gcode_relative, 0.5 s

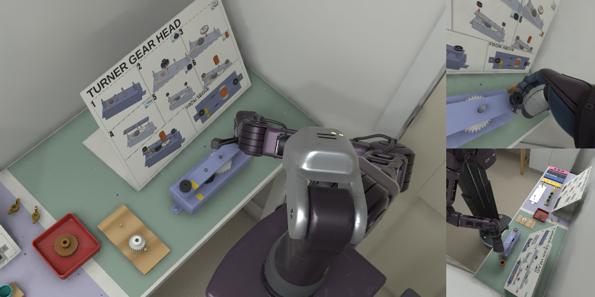R 386 -358 95, 1 0 -100, 68 -73 1, 19, tips 9 23 104, 21 55 105, 5 54 105, -9 36 47, -18 35 43. Base. Camera 2 235 1323, 28 -39 -88, -72 -69 8

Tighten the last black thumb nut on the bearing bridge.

G91 G1 X3.4 Y-6.9 Z33.1 A0.2 B0.3 C7.4 S35.2
M100 (thumb) -3.0 -19.1 1.2
M100 (index) 1.2 14.3 1.1
M100 (middle) 0.3 15.0 1.5
M100 (ring) 0.2 -1.1 1.7
M100 (little) -0.6 0.7 1.2
